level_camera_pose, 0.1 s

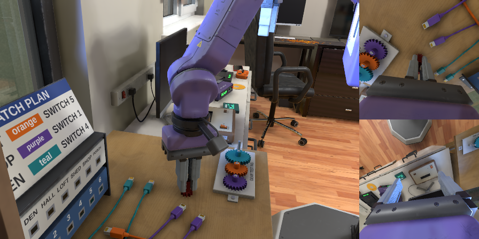R 261 102 883, 0 100 0, -43 0 -90, 94. L 26 355 476, 0 100 0, -95 0 -30, 12. Camera 1080, 1 41 91, 100 -3 0
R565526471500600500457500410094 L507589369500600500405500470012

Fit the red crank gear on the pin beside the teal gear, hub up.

L507588369500600500405500470000
